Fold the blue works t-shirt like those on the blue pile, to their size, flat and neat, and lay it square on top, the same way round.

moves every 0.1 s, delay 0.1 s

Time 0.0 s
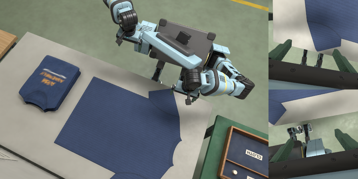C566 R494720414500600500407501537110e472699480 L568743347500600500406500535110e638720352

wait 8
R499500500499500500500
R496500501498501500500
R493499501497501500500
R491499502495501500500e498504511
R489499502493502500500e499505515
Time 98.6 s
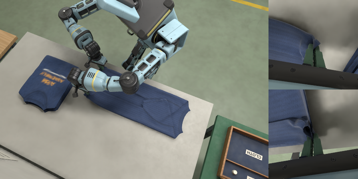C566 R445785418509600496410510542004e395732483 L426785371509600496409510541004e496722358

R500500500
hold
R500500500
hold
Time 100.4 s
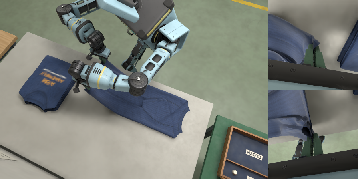C566 R453757414504600499409504541004e400715471 L434757368504600498409504541004e507708351

R515476494 L516476493501500501500
R516478493 L516478493
R516480493500500501500 L515480493501500501500
R515482494e513476489 L514482493501500501500
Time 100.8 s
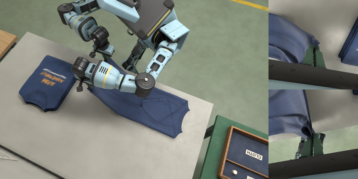C566 R460746411502600499409502541004e405708465 L441747365501600499409502541004e514704347

R513485494501500501500e512473494 L513485494
R511488495501500501500e511480494 L511488495500500501500
R506494497 L506493497e507495498
L502499499
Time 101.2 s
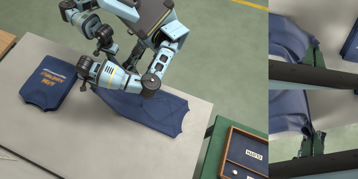C566 R466740408500600500409500541004e410699461 L446740362500600500409500541004e519702345

R499499500
hold
hold
B499502500
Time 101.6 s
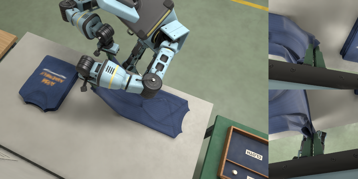C566 R466739408500600500409500541004e411698461 L447739362500600500409500542004e520701345

B498505500
B496509500
B494513501
B492517501
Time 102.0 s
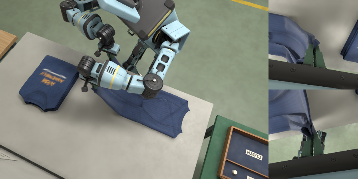C566 R468739407501600500409501541004e413698460 L449739361500600500409500542004e522701344

B490521500
B489524500
B488527501
B487530501
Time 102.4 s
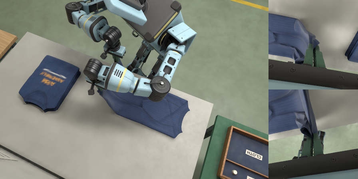C566 R476739403500600500409500541004e421698456 L457739357500600500409500541004e531701340

B485533501
B484534501
B484536501
B483537501
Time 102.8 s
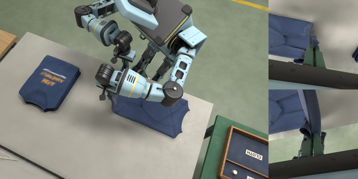C566 R490739397500600500409500541004e435698449 L472739350500600500409500541004e545701334

B483539501
B482539501
B482539501
B482539501
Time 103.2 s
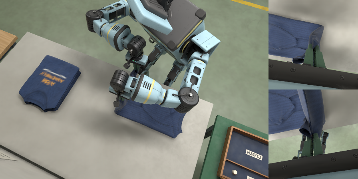C566 R507739389500600500409500541004e451698441 L488739342500600500409500541004e561701326

B483538500
B484537500
B484535501
B485533501
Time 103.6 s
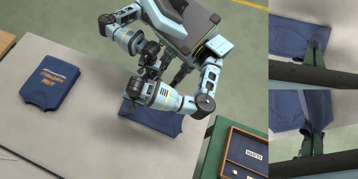C566 R523739381500600500409500541004e467698433 L505739335500600500409500541004e578701318

B486531501
B487528501
B488525501
B490522500
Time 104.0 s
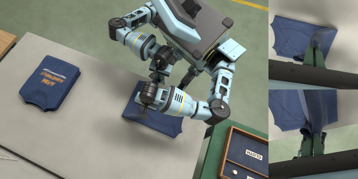C566 R537739375500600500408500540004e481698427 L519739328500600500409500540004e592701312

B492519500
B494515500
B495511501
B497507500
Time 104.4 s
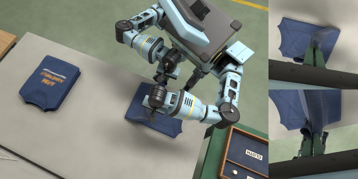C566 R545739371500600500408500540004e489698423 L527739324500600500408500540004e600701308

hold
hold
hold
hold
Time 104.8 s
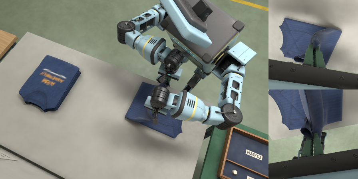C566 R547739370500600500408500540004e491698422 L529739324500600500408500540004e602701307

R499500501 L499500501 B499502500
R497500501 L497500501 B498503500
R496500502 L496500502 B498505500
R495500503 L495500502 B498506499
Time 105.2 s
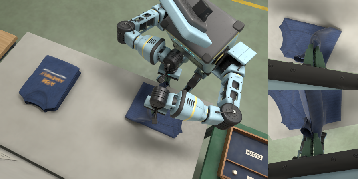C566 R547739370500600500408500540004e491698422 L528739324500600500408500540004e602701308

R493500503 L493500503 B497507499
R492500503 L492500503 B496508499
R491500504 L491500504 B496510499
R490500505 L490500505 B495511499
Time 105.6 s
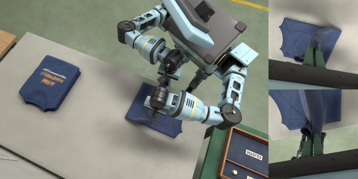C566 R547739370501600500409500540004e492699423 L528739324500600500409500540004e601701307

R489500505 L489500505 B495512499
R488500506 L488500505 B494513499
R487500506 L487500506 B494514499
R486500506 L487500506 B494514499
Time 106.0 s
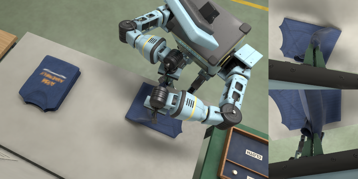C566 R547739370501600500409500541004e494700425 L528739324500600500409500541004e601701307

R486500506 L487499506500499501500 B494514499
R485500506500499501500 L486500507 B493515499
R485500507 L485500507 B493515499
R486500507 L486500507 B493516498
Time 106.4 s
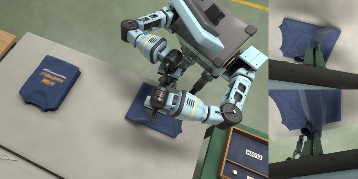C566 R546739370500600500408500540004e496701427 L528739324500600500408500540004e602700308

R485500506 L486500506 B493516498
R485500506 L486500506 B494515499
R486499506 L486500506 B494514499
R486500506 L486500506 B494514499
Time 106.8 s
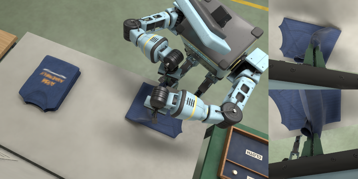C566 R547739370500600500409500541004e499702429 L528739324500600500409500541004e602700309

R487500506 L487500506 B494513499
R489500506 L489500505 B494512499
R489500505 L489500505500499500500 B495512499
R490500505e496499508 L490500505 B496511499
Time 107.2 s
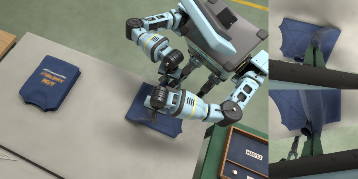C566 R547739371500600500409500541004e502703432 L528739324500600500409499541004e602700311

R491500504e496499508 L491500504 B496509499
R492500503e497500506 L492500503 B496508499
R493500503500499500500e497501506 L493500504 B497507499
R495499502e498500504 L495499502 B498505500
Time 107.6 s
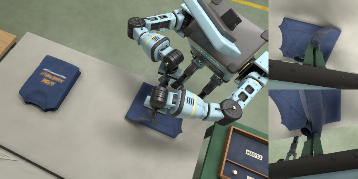C566 R547739371500600500409500541004e505703433 L528740324500600500409500541004e602700312

R496500501e499499504 L497500501 B498504500
L498500501
R499500501 L499499501
hold
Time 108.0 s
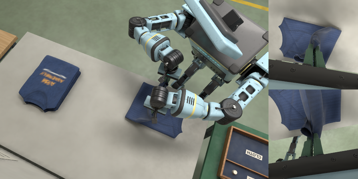C566 R547739370500600500408500540004e506703434 L528740324500600500409500541004e603700313

hold
hold
hold
hold
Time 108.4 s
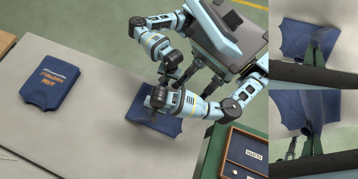C566 R546739371500600500408500540004e506703434 L528739324500600500409500541004e602700313

hold
R504506498500501501500 L504506498
R509512496 L509512496500501501500
R512516495501501502500 L512516494501501501500
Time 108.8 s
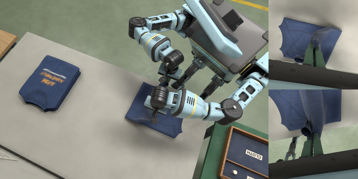C566 R547741370500600500409500541004e506703434 L529741324500600500409500541004e603700312

R513517494 L513517494501500501500
R515519494501500502500 L515520494501500502500
R516522493 L516522493501500502500
R518523492501500502500 L518523492501500502500
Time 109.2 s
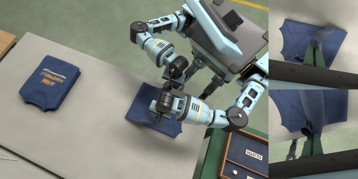C566 R553749368497600501409497541004e508706428 L535749321497600501409497541004e610705305

R518524492501500502500 L518524491501500502500
R518525492501500502500 L518525491501500502500
R519526492501500502500 L519526492501500502500
R519525491 L519526492501500502500
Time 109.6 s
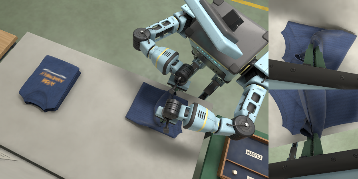C566 R561760364494600503409493541004e512710420 L543759317494600502409494541004e618711297

R519526491500500502500e513510481 L519526491502500502500
R519525492501500502500e513508482 L519525491502500502500
R519524493501500502500 L519525492501500502500
R518523493501500502500 L517523492501500502500
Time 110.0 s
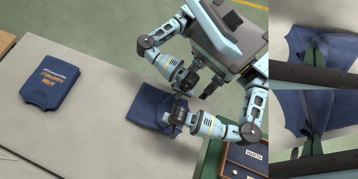C566 R569771360491600504409490541004e517715412 L551771314491600504409490541004e628717292

R517523493501500502500 L516522493501500502500
R515521493 L516521493501500502500
R514519494500500501500 L514519494
R512516494500500502500 L512516494501500501500
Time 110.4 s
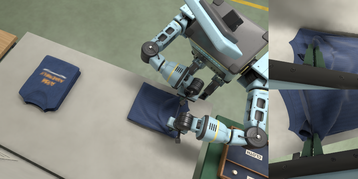C566 R576780357489599505410488541004e523720405 L558780310489599505410488541004e637723288

R510513496 L510513495500500501500
R505507498 L506508497500500501500
R502503499
R500501500
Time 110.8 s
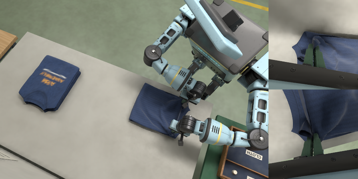C566 R579785355487599505410486541004e527723402 L561785309488599506410486541004e642725287

hold
L500500500
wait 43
R502504500501500501500 L501505499500500502500e504499499
R504508500502500502500 L502509498501500503500
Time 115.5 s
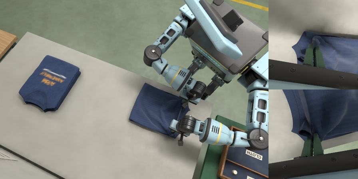C566 R579785355487599505410486541004e527723402 L561785309488599506410486541004e642725287

R506509501502500503500 L503510497501500503500
R505508501 L502509497501500502500
R503506500 L501506499
R501504500500500500510 L501504499500500500510
